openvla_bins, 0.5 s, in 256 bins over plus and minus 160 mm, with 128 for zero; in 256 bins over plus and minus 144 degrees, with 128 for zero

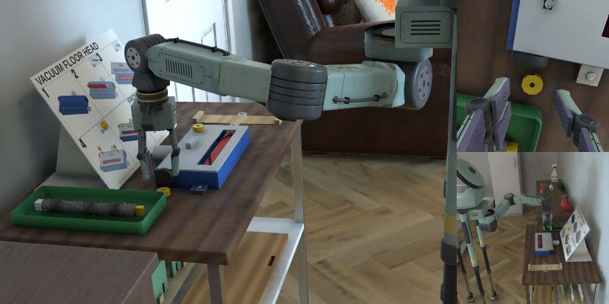R -141 32 1596, 8 92 38, 99 -4 -11, 46. Base. Camera 696, -8 -92 -38

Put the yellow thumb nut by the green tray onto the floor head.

130 159 141 128 127 128 98 128 128 128
